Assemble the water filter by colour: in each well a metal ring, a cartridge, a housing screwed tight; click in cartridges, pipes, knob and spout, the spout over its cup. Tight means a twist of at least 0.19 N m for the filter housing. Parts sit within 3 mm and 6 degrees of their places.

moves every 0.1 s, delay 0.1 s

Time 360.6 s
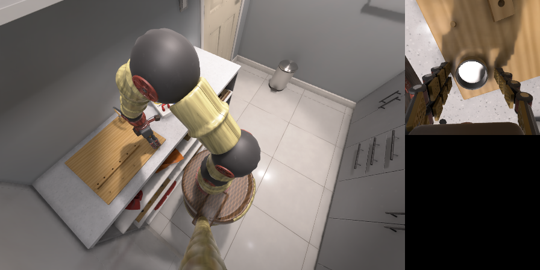C563 R428688341500600500439500579071e487540305

hold
hold
hold
R501499500
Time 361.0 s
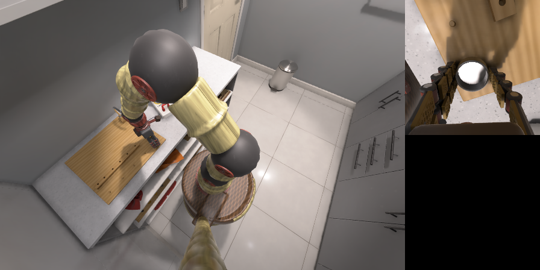C563 R428689341500600500439500579053e487540305

R501495500500500500494
R501489500
R501484500
R502483500
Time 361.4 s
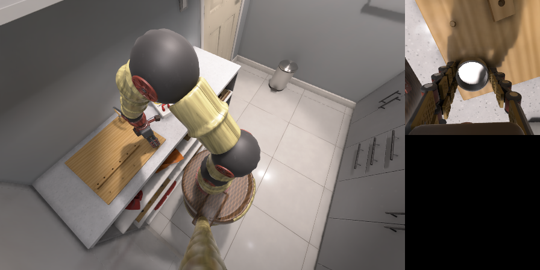C563 R429687341500600500439500579052e488539304

R501486500
hold
hold
hold
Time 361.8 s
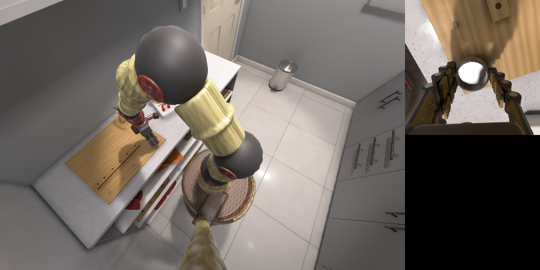C563 R428682341500600500439500579052e490538303

hold
R502498500
R503498501
hold
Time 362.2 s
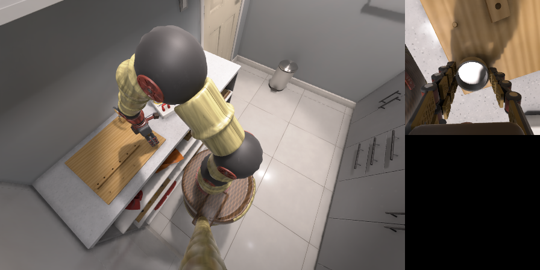C563 R428682341500600500439500579052e491538303

R502499501
hold
hold
R504493504
R507488509500499500500
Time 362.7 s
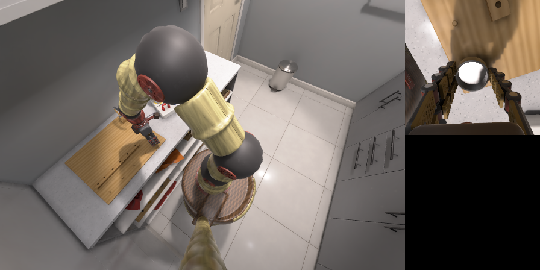C563 R429682341500600500439500579052e491538303

R514485520500497500500
R521486530500494500500
R528488539500493500500
R531490544500492500500
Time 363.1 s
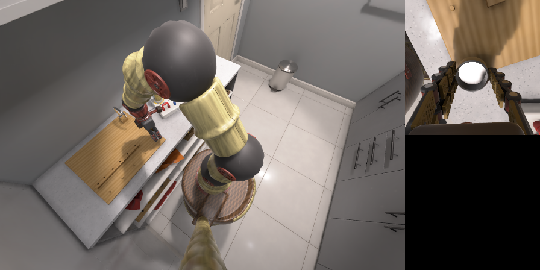C563 R434678348500600499435500576052e495536304

R533491545501492500500
R533491546501492499500
R532491546501492499500
R532491546501492499500
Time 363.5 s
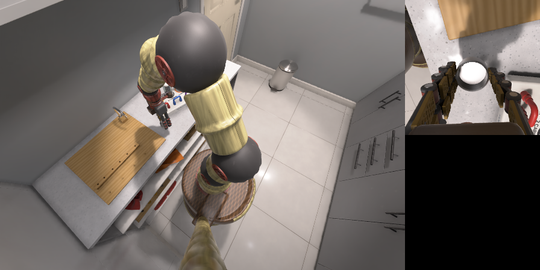C563 R446674367499600499427500568052e498536308

R533491545501492499500
R533491545501492499500
R532491546501492499500
R532491546501492499500
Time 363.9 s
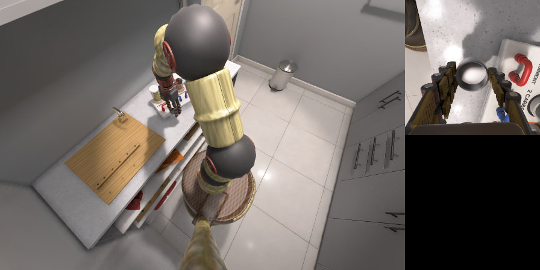C563 R459671385499600499420500560052e500537315

R532491545501492500500
R532491545501492500500
R532491545501492499500
R532491545501492499500
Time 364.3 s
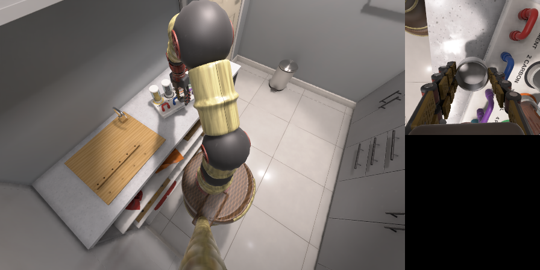C563 R472668404499600499413500550052e502539324

R532491545501492499500
R532492545501492499500
R531495545501492500500
R531498545501491500500
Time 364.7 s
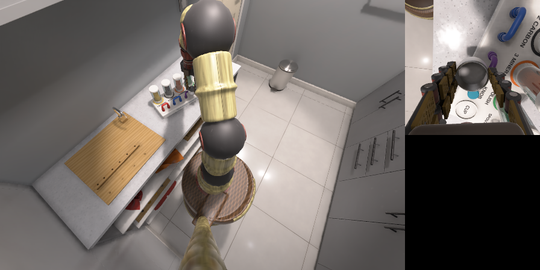C563 R485665423500600498408500540052e505543336

R531506543501492500500
R529513541501494499500
R524520534501495499500
R519523526502495499500
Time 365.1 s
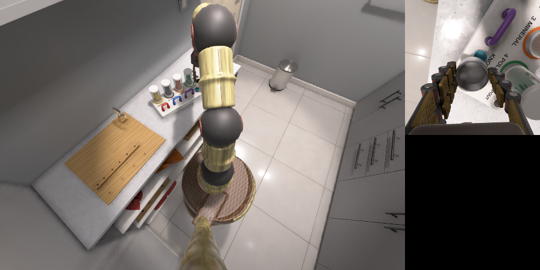C563 R497668442500600498404500529052e508551350

R511521514502497500500
R504515505
R500507500
R499501498
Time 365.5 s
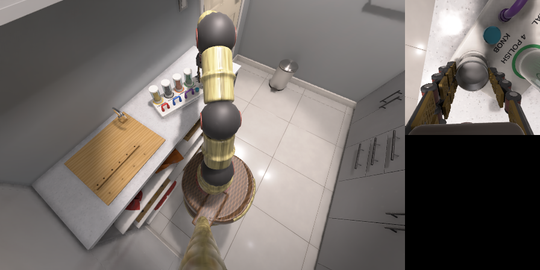C563 R502677449500600499403500525052e510557357

hold
hold
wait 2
R499498498
hold
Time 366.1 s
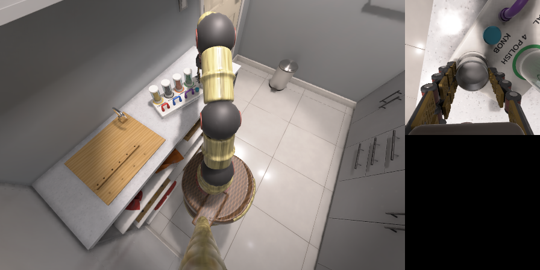C563 R502677449500600500403500525052e510557358

hold
R500498498
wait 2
R500501498
R500504498
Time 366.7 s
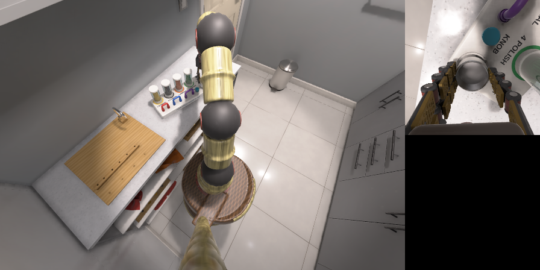C563 R502677449500600500403500525052e510557357

R501506498
R501505499
R501504498
R500503498
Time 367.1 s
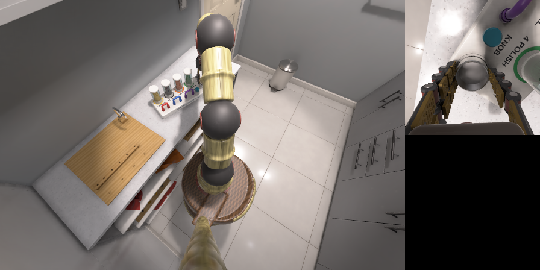C563 R502680449500600499403500525052e510558358

hold
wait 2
R500499499500500500514
R500499498
hold
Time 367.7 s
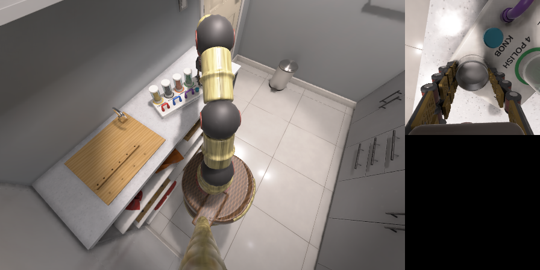C563 R502681449500600500403500525052e510559359

hold
hold
hold
hold
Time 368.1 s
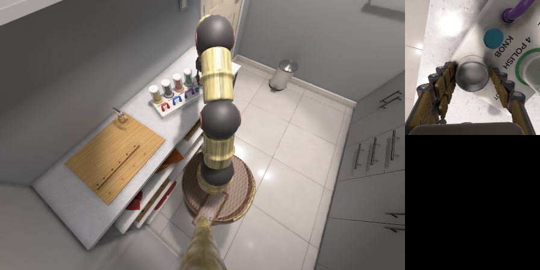C563 R502682449500600499403500525063e510559359

hold
hold
R501490499
R500481498500500500480
R497468496500502500500
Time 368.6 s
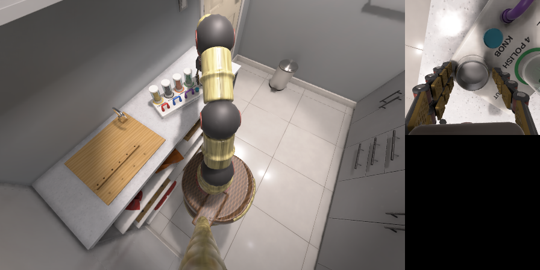C563 R502680449500600499403500525066e510558358

R492460491500504500500
R485455485500507500500
R480457480499510500500
R478468480499509500500
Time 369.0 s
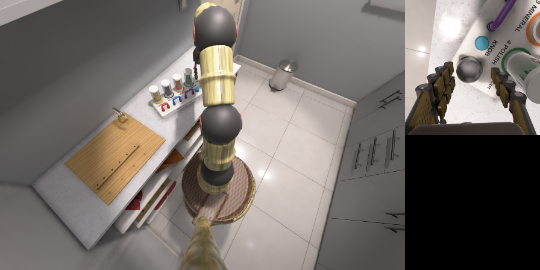C563 R498664445500600500405500532057e509551351

R480480481499507500500
R484489484499507500500
R486491486499510500500
R483492482500514500500
